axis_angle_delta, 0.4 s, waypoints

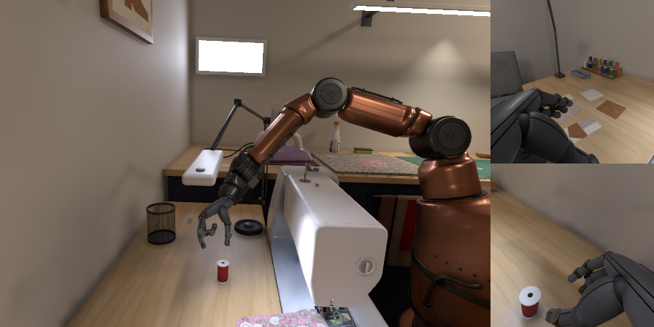R 561 -486 834, 27 49 -83, 87 -50 -1, 28, tips 13 11 105, 13 67 105, 5 37 63, -9 34 56. L 516 54 954, 41 -61 -68, -87 -48 -9, 81, tips 13 10 103, 18 -89 104, 3 -89 105, -11 -90 102. Camera 972 -2 1171, -70 -68 -22, -70 71 4

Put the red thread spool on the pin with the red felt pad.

right position: 1.3 4.1 -4.0; rotation: -0.54 -0.84 0.01 1.1; thumb: 0.0 0.1 0.0; index: 0.0 -0.1 0.0; middle: 0.0 0.0 0.0; ring: 0.0 0.0 0.0
left position: 0.0 0.0 0.0
